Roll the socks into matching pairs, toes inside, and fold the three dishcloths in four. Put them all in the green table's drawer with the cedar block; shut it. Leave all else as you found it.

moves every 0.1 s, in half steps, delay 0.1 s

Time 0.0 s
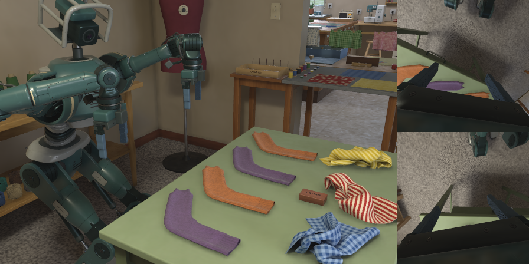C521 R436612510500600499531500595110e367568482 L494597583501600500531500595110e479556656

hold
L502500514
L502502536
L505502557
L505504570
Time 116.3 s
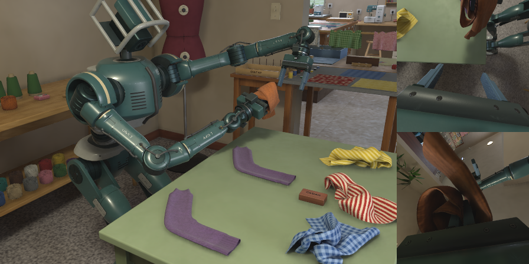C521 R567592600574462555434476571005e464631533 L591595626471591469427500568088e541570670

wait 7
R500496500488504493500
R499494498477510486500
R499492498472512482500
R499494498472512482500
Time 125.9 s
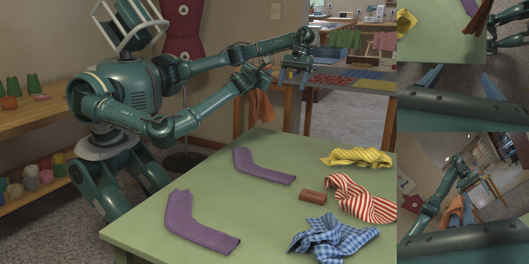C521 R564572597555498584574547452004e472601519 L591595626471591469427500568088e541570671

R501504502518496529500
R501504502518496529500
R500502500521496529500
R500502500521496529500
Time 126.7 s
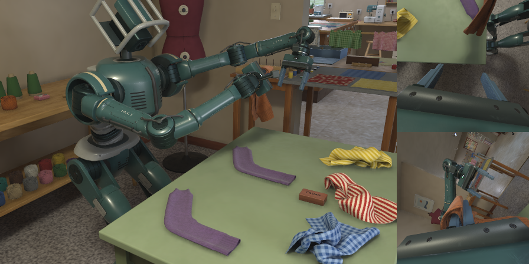C521 R564574597552495585548584476004e472601520 L591595626471591469427500568088e541570671

R500502500523496525500
R501502502523496525500
R503502501525496527500
R500502500525496527500
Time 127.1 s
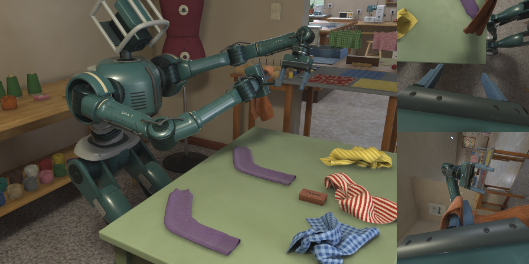C521 R564574597551490586531595493004e472603520 L591595626471591469427500568088e541570671

R500502500523496525500
R500502500522494526500
R500502500523494525500
R500502500525494527500
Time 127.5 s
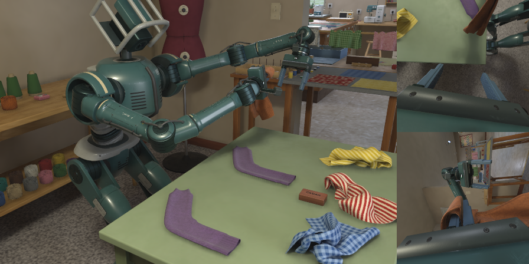C521 R564575597550485585513599510004e471606521 L591595626471591469427500568088e541570671

R500500500523494525500
R500500500523492525500
R500502500523492525500
R501502502523492525500
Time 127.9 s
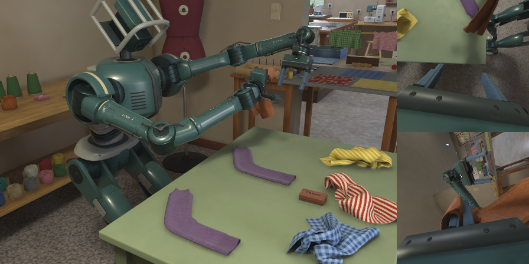C521 R564575597549479585493596528004e471608522 L591595626471591469427500568088e541570671

R501502502522492526500
R500502500522492526500
R502502499522492526500
R502502499523490525500
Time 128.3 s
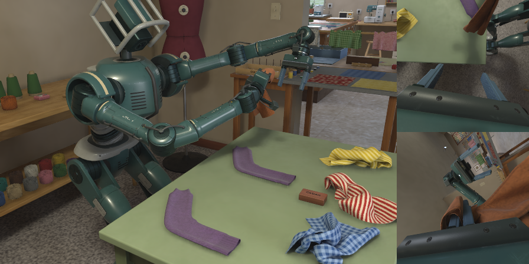C521 R564575598549475584474587542004e471609523 L591595626471591469427500568088e541570671

R500502500525490527500
R500502500522490526500
R500502500519490526500
R501502502520490527500
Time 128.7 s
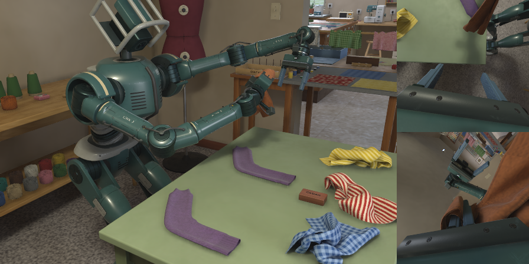C521 R565576598548471583455573552004e471611524 L591595626471591469427500568088e541570671

R500502500520490527500
R500504500519488526500
R502504499519488526500
R501504502520488527500
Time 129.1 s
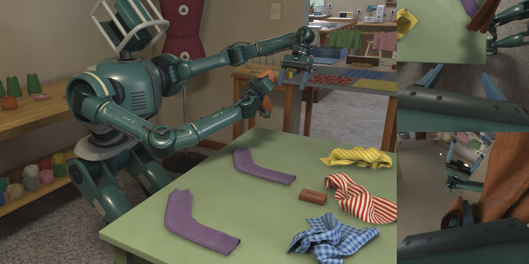C521 R565576598547468582438554557004e471611524 L591595626471591469427500568088e541570671

R500502500520488527500
R500502500518488529500
R502502499517488527500
R500502500517488527500
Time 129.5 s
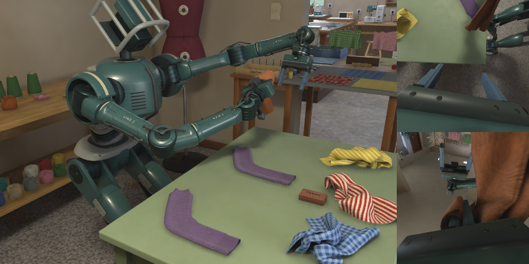C521 R565577598547466581424532557004e471611524 L591595626471591469427500568088e541570671

R501504502517488527500
R500504500517488527500
R500502500518488529500
R500502500517490527500
